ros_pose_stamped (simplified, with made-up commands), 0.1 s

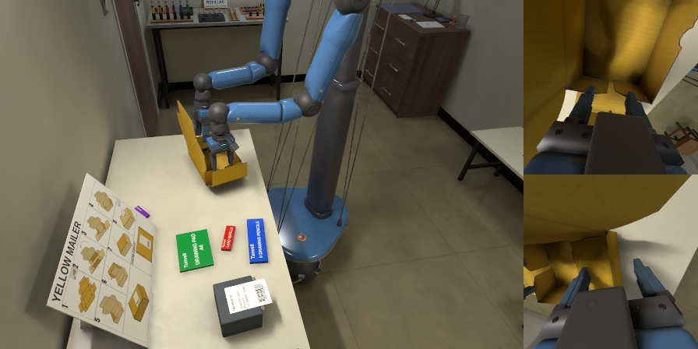R 489 -116 84, 20 22 -96, 4 -98 -21, 80. L 484 102 85, 1 0 -100, -100 0 -1, 57. Base. Camera 841 1096 929, -36 -67 -65, -89 46 2
right_pose: {position: {x: 0.4889, y: -0.1155, z: 0.0841}, orientation: {x: -0.989, y: -0.009, z: -0.102, w: 0.108}}
right_gripper: {position: 0.0803}
left_pose: {position: {x: 0.4835, y: 0.1023, z: 0.0854}, orientation: {x: -0.706, y: 0.708, z: -0.003, w: 0.002}}
left_gripper: {position: 0.0569}
base: {forward: 0.0000, left: 0.0000, turn_left: 0.000}

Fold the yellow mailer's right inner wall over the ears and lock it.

right_pose: {position: {x: 0.4988, y: -0.1078, z: 0.0634}, orientation: {x: -0.978, y: -0.002, z: -0.206, w: 0.029}}
right_gripper: {position: 0.0404}
left_pose: {position: {x: 0.4841, y: 0.1024, z: 0.0800}, orientation: {x: -0.706, y: 0.708, z: -0.001, w: -0.001}}
left_gripper: {position: 0.0573}
